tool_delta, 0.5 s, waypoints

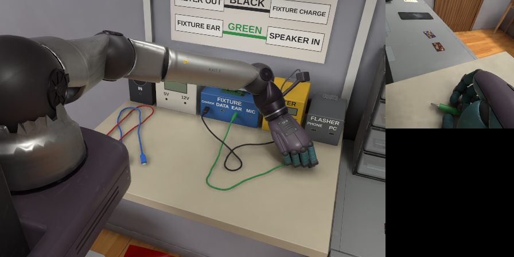R 283 583 739, 35 93 13, 34 0 -94, 10, tips 17 30 106, 18 65 107, 6 44 74, -10 40 66, -22 39 60. Base. Camera 579, 1 55 83, 100 -1 0

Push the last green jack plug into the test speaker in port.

R500500501500500500491t500504500i501492500m500500500r500500500l500500500 B500500500
